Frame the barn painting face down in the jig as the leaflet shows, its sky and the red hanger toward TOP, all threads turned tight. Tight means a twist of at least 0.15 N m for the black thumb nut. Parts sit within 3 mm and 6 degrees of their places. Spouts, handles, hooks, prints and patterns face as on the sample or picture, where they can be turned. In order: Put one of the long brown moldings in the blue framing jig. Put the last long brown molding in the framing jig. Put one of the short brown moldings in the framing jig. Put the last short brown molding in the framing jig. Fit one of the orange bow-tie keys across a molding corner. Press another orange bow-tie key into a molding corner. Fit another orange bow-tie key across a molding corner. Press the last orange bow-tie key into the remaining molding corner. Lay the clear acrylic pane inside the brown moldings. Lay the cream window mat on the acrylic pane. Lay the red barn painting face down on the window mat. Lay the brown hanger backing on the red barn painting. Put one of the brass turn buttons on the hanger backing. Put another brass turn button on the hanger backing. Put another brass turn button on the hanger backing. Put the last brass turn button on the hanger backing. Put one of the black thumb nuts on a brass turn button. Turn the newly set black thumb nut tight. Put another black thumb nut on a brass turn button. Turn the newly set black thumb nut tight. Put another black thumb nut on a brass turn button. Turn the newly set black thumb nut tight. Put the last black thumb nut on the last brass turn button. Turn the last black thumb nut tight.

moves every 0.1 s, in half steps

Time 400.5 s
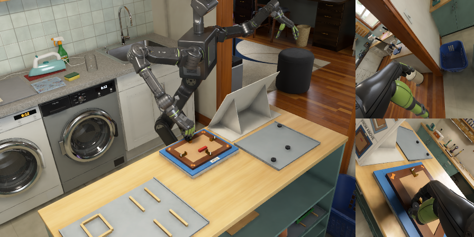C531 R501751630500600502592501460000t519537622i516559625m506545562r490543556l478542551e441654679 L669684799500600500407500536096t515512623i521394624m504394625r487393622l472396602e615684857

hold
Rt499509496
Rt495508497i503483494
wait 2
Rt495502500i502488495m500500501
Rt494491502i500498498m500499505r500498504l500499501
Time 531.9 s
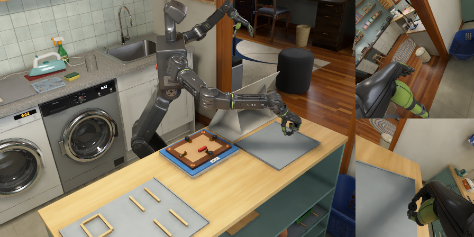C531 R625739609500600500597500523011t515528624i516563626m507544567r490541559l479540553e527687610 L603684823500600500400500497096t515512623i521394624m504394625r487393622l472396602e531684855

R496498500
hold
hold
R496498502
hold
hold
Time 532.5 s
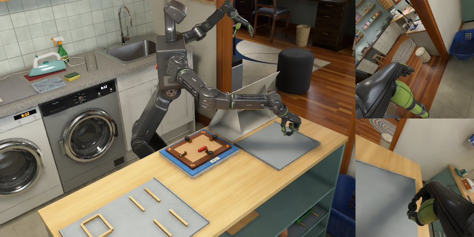C531 R624740609500600500597500523011t515528624i516563626m507544567r490541559l479540553e526687609 L603684823500600500400500497096t515512623i521394624m504394625r487393622l472396602e531684855

hold
B499500497
B498500488
B495499474
B492499460
B489498449
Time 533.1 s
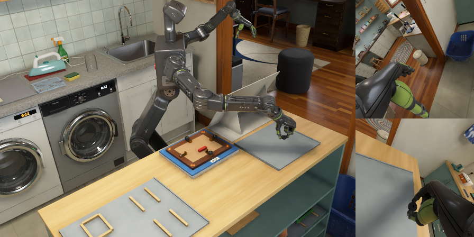C531 R614740599500600500599500516011t515528624i516563626m507544567r490541559l479540553e516687606 L607684814499600500400500504096t515512623i521394624m504394625r487393622l472396602e537684851

B488498440
B486498432
B485498426
B485498424
B485499425
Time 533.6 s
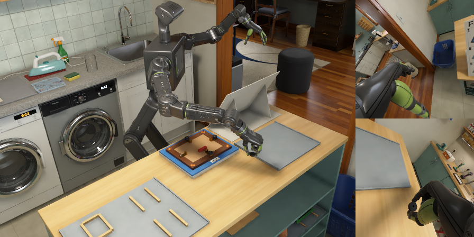C531 R567740568500600500600500491011t515528624i516563626m507544567r490541559l479540553e475687600 L615684778500600500404500529096t515512623i521394624m504394625r487393622l472396602e557684832

B485499428
B486498433
B488498441
B490499451
B493499463
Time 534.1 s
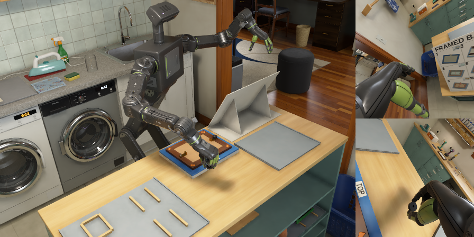C531 R522740552500600500595500469011t515528624i516563626m507544567r490541559l479540553e437687604 L615684746500600500413500549096t515512623i521394624m504394625r487393622l472396602e571684810

B496499476
B498500490
hold
hold
hold
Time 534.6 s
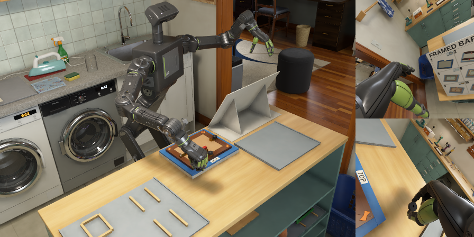C531 R510740550500600500593500464011t515528624i516563626m507544567r490541559l479540553e430687606 L614684738500600500416500554096t515512623i521394624m504394625r487393622l472396602e573684806

hold
hold
hold
hold
hold
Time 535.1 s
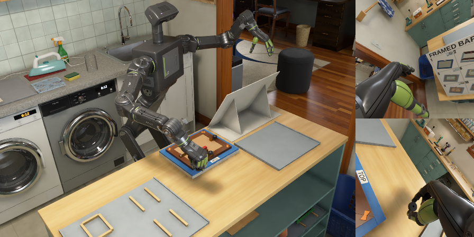C531 R510740550500600500593500464011t515528624i516563626m507544567r490541559l479540553e430687606 L614684738500600500416500554096t515512623i521394624m504394625r487393622l472396602e573684806

R493488520500496500500
R483478538500490500500
R472472563500482500500
R462470583500474500500
R456476595500470500500
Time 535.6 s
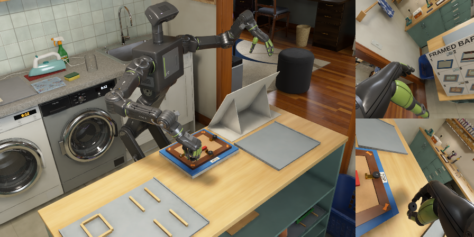C531 R503734564500600499598500478011t515528624i516563626m507544567r490541559l479540553e418684608 L614684738500600500416500554096t515512623i521394624m504394625r487393622l472396602e573684806

R457486599502470500500t501507499i501493498r500501500
R457502601502470500500t501509498i501492497m500500499r500501499l500501499
R459516599502470500500i501491497m500500498r500501498
R462532591502472500500t501511497i501490497m500500497l500501498
R468542577502476500500t501512497i501489497r500501498
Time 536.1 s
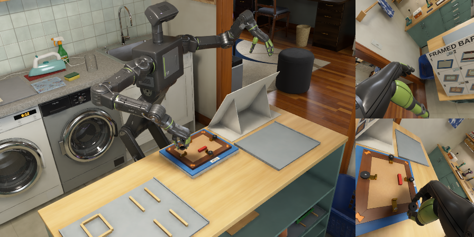C531 R493738589500600499600500504010t516528624i515563625m507544564r490542557l478542552e402677615 L614684738500600500416500554096t515512623i521394624m504394625r487393622l472396602e573684806

R477544549502486500500t501510498i501491498
R489538522t501506499i501494499
R496522508500498500500t501505499i501495499m499500501r500500501l501500501
Rt500505499m499500502r500499502l501499502
hold
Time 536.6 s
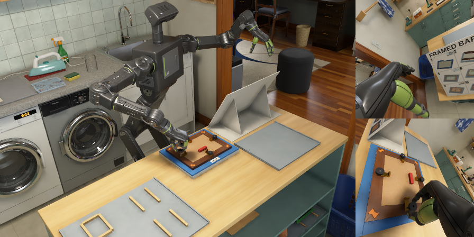C531 R491745594500600500600500509011t516528624i516564626m506544565r490542558l479541553e400676616 L614684738500600500416500554096t515512623i521394624m504394625r487393622l472396602e573684806

Rm500500502
hold
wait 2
R500498500
R500500502
R500504502
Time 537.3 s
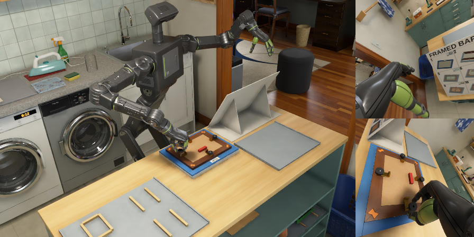C531 R491745594500600500600500509011t515528624i516564626m506544566r490542558l479541553e400676616 L614684738500600500416500554096t515512623i521394624m504394625r487393622l472396602e573684806

R500506504
R500506504
hold
hold
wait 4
R500498500
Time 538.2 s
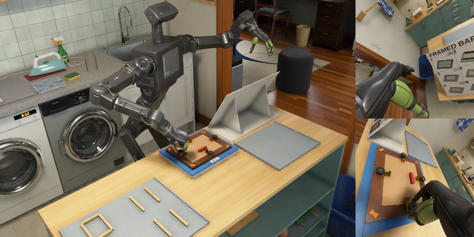C531 R491747594500600500600500509011t515528624i516564626m506544566r490542558l479541553e400676616 L614684738500600500416500554096t515512623i521394624m504394625r487393622l472396602e573684806

hold
R500496502
hold
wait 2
R500500502
R500502502
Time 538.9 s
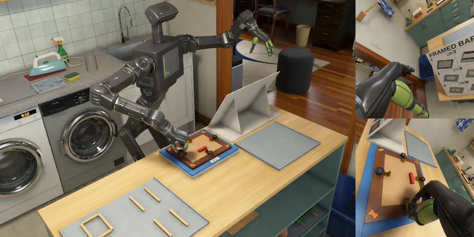C531 R491747594500600500600500509011t515528624i516564626m506544566r490542558l479541553e400676615 L614684738500600500416500554096t515512623i521394624m504394625r487393622l472396602e573684806

R498502502
R498502502
hold
R500500502
R500500502
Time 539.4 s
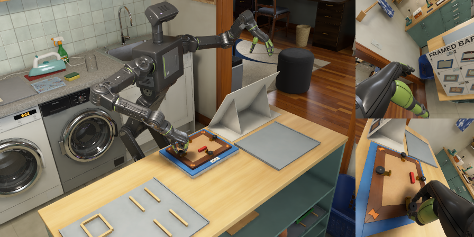C531 R491748594500600500600500509011t515528624i516563626m506544566r490542558l479541553e401677615 L614684738500600500416500554096t515512623i521394624m504394625r487393622l472396602e573684806

R498500502
R498500502
R498502502
R500502502
R500502500
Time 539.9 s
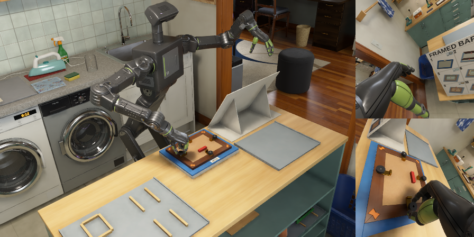C531 R491749594500600500600500509011t515528624i516563626m506544566r490542558l479541553e401677615 L614684738500600500416500554096t515512623i521394624m504394625r487393622l472396602e573684806

R498504500
R498506502
R500506502
R498506502
hold
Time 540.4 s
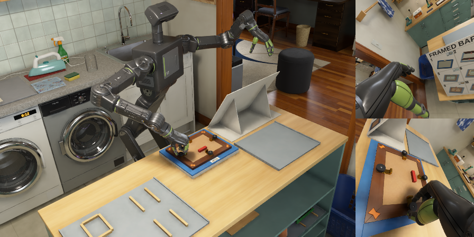C531 R491750594500600500600500509011t515528624i516563626m506544566r490542558l479541553e401677615 L614684738500600500416500554096t515512623i521394624m504394625r487393622l472396602e573684806

Rt501506498r500500501l500500501
Rt501508498i500493498
Rt502509498i501492498m500500499r500500499l500500499
R500500502500502500500t501507499i500494499
R500500500500516500500t501509498i501491498r500501498
R498500500500532500500t501512497i501489497m500501498l500501499
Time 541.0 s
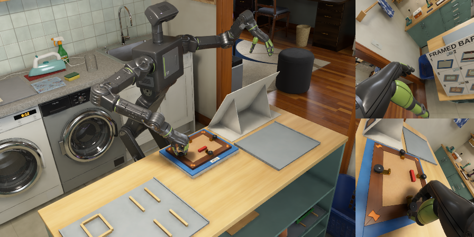C531 R491751594500600500600500505010t515528624i515563626m506544565r490542558l478541552e401677615 L614684738500600500416500554096t515512623i521394624m504394625r487393622l472396602e573684806

R498500500500546500500t502514496i502488496r500501498
R498500500500554500500t502515496i502486495l500501499
R498500500500558500500t502516495i503485494m500500499
R498500500500560500500t502517495i503484494
R498500500500564500500
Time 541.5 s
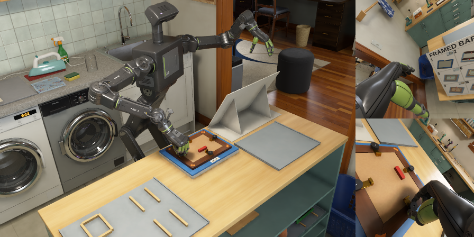C531 R491751594500600500588501453009t516530624i516563625m506545563r490543556l478542551e399675616 L614684738500600500416500554096t515512623i521394624m504394625r487393622l472396602e573684806

R500500500498566500500
R500498500498574500500
R498498500500586500500
R498500498500598500500
R498498500498602500500e575546470
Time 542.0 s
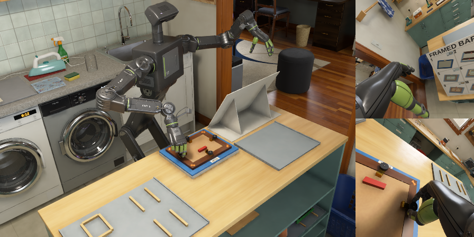C531 R491751593500600500530500405009t516530624i516562625m506545563r490543556l478542551e407682612 L614684738500600500416500554096t515512623i521394624m504394625r487393622l472396602e573684806

R498498500498604500500
R498498500500604500500
R498498502500584502500
R498498502500544502500
hold
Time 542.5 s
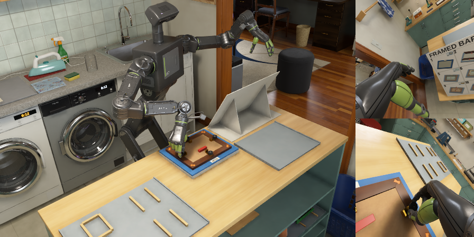C531 R491751593500600500464500407009t515530624i516562625m506545563r490543556l478542551e425692608 L614684738500600500416500554096t515512623i521394624m504394625r487393622l472396602e573684806

Rt502511497i501489497
Rt502506499i500493499
R498498504500496500500t501504499i500496499
R496498504500490500500t499501500i500499500
R494500504500468500500t500498500i501501499
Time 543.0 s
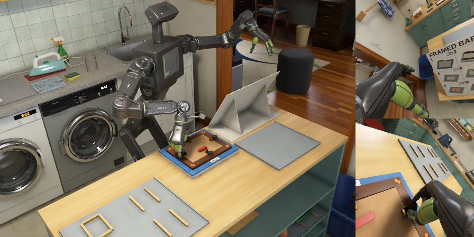C531 R491751593500600500470500404011t516529624i515565626m506545563r490543556l478542551e424691608 L614684738500600500416500554096t515512623i521394624m504394625r487393622l472396602e573684806

R494500504502432500500t499497500i501501499
R496498502502404500500
R498496500500394500500t499499500
R498498500500396498500
R500498502500400498500
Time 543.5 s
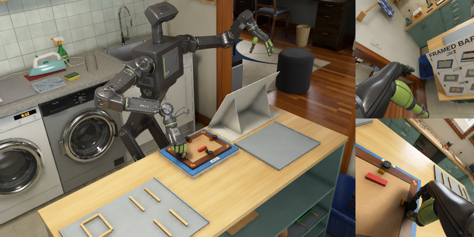C531 R491751594499600500553501415014t515526624i516567625m506545563r490543556l478542551e405681613 L614684738500600500416500554096t515512623i521394624m504394625r487393622l472396602e573684806

R498498502500408498500
R498496502500422498500
R498496500502434498500
R500496500502440498500i500498500
R500496500500442498500
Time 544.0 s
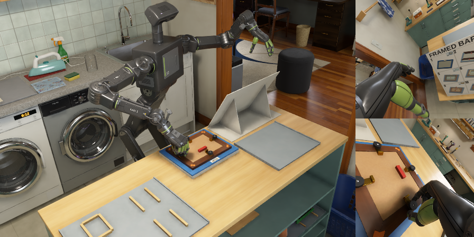C531 R491751594499600501592501461015t515526624i516567625m506545563r490543556l478542551e399675617 L614684738500600500416500554096t515512623i521394624m504394625r487393622l472396602e573685806

R498496502500440500500i500497500
R498498502500440500500
R500496502500444498500
R500496502500462498500
hold
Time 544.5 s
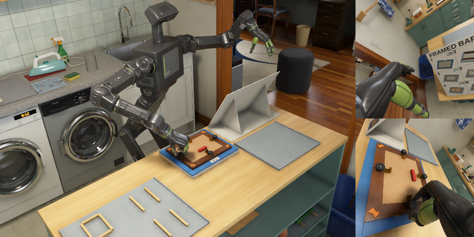C531 R491751593500600500600500509014t515526624i516565626m506545563r490543556l478542551e401677615 L614684738500600500416500554096t515512623i521394624m504394625r487393622l472396602e573685806

hold
R498498504i500498499
hold
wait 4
R498498502500502500500t500505500i499502500m500499512r500497510l501497508
R498498502500506500500
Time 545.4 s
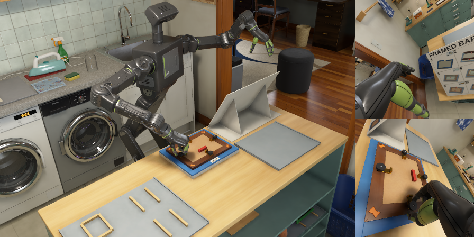C531 R491751594500600500600500508012t515527624i516565625m506544565r490542558l478541553e401677615 L614684738500600500416500554096t515512623i521394624m504394625r487393622l472396602e573684806

R498498502500518500500
R498498502498532500500t500499500
R498498502498544500500t501504499i501495499m500500499r500501500
R498498502500552500500t501509497i501490498m500500497r500500497l500501498
R500498502500556500500t501512496i502488497l501500497
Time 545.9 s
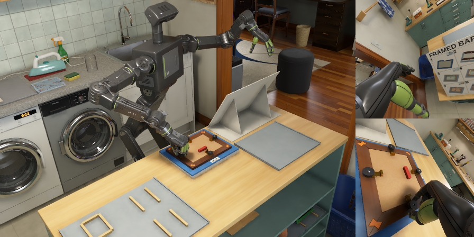C531 R490751594499600500598501482009t515530624i515566625m507544574r490540566l479539559e399675616 L614684738500600500416500554096t515512623i521394624m504394625r487393622l472396602e573685806

R500498502500560500500t501511497m500500497r500500497l501501497
R498496502500566500500m500500497r500500497l501501498
R500496502500568500500m500500497r500500497l500500498
R500496502498576500500m500500497r500500497l500500498
R500496500498588500500t502510497m500500497r500500497l500500498
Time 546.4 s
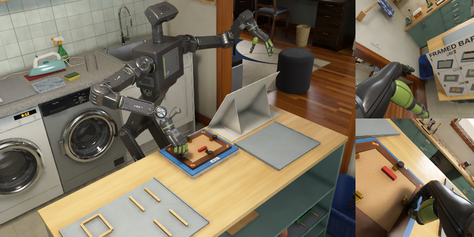C531 R491751594499600501567501426008t515532624i516566625m507544568r490540560l479540554e401677615 L614684738500600500416500554096t515512623i521394624m504394625r487393622l472396602e573685806

R500496500498598498500e559544472
R500496500498602500500m500500497r500501498l500501498
R500496502498602500500
R500496502500602500500
R498496502500580502500t502511497m500501498r499501499l500501499e574536486
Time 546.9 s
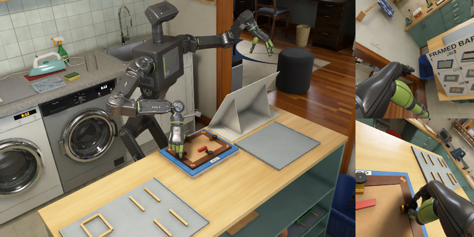C531 R491751594501600500482500402008t515531624i516565625m507544564r491541557l479541552e419690609 L614684738500600500416500554096t515512623i521394624m504394625r487393622l472396602e573684806

R498496502500540502500
hold
R496496502500502500500r500501499
hold
hold
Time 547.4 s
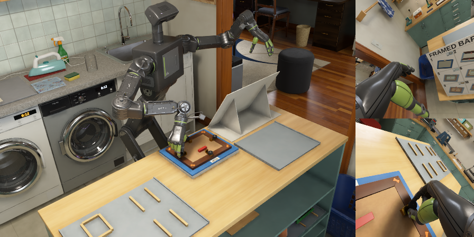C531 R491751594500600500465500406009t516531624i516565625m507545563r490542556l478542551e424692608 L614684738500600500416500554096t515512623i521394624m504394625r487393622l472396602e573684806

R500496502500492500500t500506499i500495499
R498496502500478500500t499500500i500500501
R498498500500446500500t500499500i500501500
R498498500502414500500t500499500
R496498500502398500500
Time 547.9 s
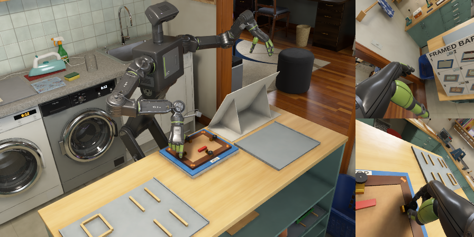C531 R491751594500600500501500400011t516529624i516567625m507545563r490542556l478542551e415687610 L614684738500600500416500554096t515512623i521394624m504394625r487393622l472396602e573684806

R496498500500394500500
R498498502500398498500
R498498502502404498500t499501499
R498498502502416498500
R500498500500430498500
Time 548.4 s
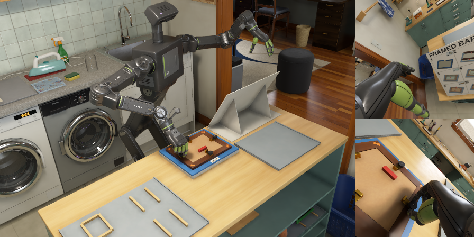C531 R490751594499600500578501438011t516530624i516567625m507545563r490542556l478542551e400676616 L614684738500600500416500554096t515512623i521394624m504394625r487393622l472396602e573684806

R500498500500438498500
R498498500500440500500
R498496500500442500500
R500498502500442500500
R500498504500440498500
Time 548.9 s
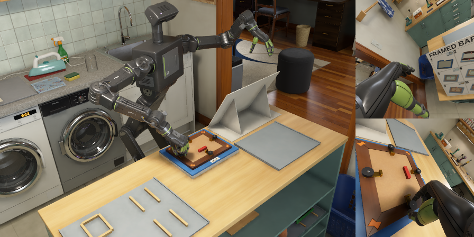C531 R490751593499600500598501482011t515529623i516567625m507545563r490542556l478542551e400676616 L614684738500600500416500554096t515512623i521394624m504394625r487393622l472396602e573684806

R500496504500452498500
R500496504500476498500
hold
Rt500501501
hold
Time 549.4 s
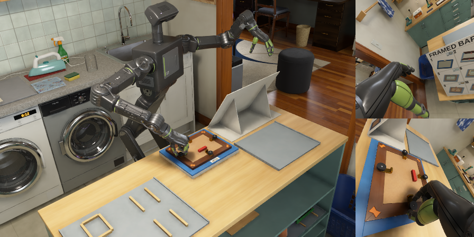C531 R491751594500600500600500509012t515529624i516567625m507545563r490542556l478542551e401677615 L614684738500600500416500554096t515512623i521394624m504394625r487393622l472396602e573684806

Rt500498501i500497501m500499511r500498510l501497508
R498498502500504500500
R498498502500514500500t500501500i499500500
R498498500500526502500t500507498i500496498r500500502
R498498500500538502500t501512497i501491497m500500498r500500498l500501498
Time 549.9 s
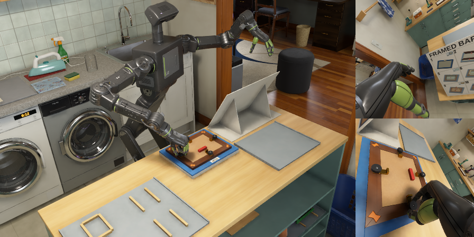C531 R491751594499600500600501496009t515530624i515565625m507544574r490540566l479539559e400676616 L614684738500600500416500554096t515512623i521394624m504394625r487393622l472396602e573684806

R498498502500548500500t501514496i502488496m500500497r500500497l501500497
R498498502500554500500t501512497m500500497r500500497l501500497
R498498502500558500500m500500497r500500497l501500498
R498498502498562500500i501489497m500500497r500500497l500500498
R498498502498566500500t503511497m500500497r500500497l500500498
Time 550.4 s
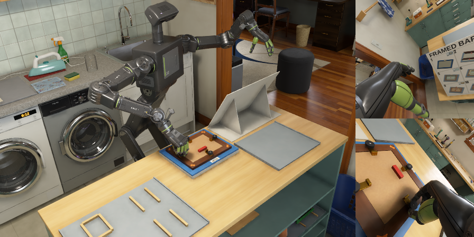C531 R491751594499600500588501452008t514532624i516565625m507544569r490540561l479539555e399675616 L614684738500600500416500554096t515512623i521394624m504394625r487393622l472396602e573684806

R500498500498570500500m500500497r500500497l500500498
R500496500500584498500
R500496500500596498500m500500497r500501498l500501498
R500498500498600500500e567548470
R500496502498602500500
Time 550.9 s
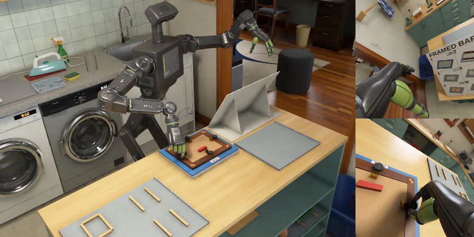C531 R491751594500600500519500402008t515531624i515565625m507544564r490541558l479540552e409683612 L614684738500600500416500554096t515512623i521394624m504394625r487393622l472396602e573684806

R498496502498602502500m500501498r500501499l500501499
R498498502500594502500
R498496502500560502500
Rr499501499l500501499
R496496502500504500500
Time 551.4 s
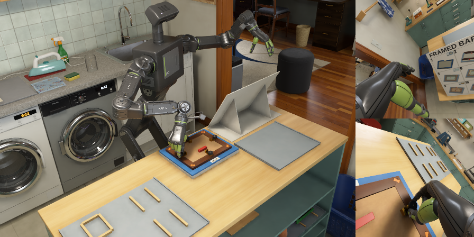C531 R491751594500600500465500406008t515531624i515565625m507545563r490542556l478542551e424692608 L614684738500600500416500554096t515512623i521394624m504394625r487393622l472396602e573684806

hold
hold
R498498502500492500500t501509498i501492498r500501500
R498498502500478500500t500503499i500497499
R498496500500446500500t500499500i500501500r500499500
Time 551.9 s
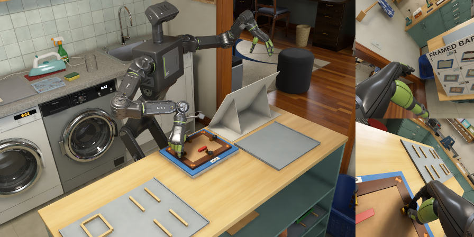C531 R491751594500600500472500404009t516531624i515565625m507545563r490543556l478542551e422692608 L614684738500600500416500554096t515512623i521394624m504394625r487393622l472396602e573684806

R498498500500414500500t499498500i500502500r500499500
R498498500500398500500t500498500
R496498500500394500500
R498496500502398498500i500499500
R498498502502404498500t499498500m500499503r500499502l500499501
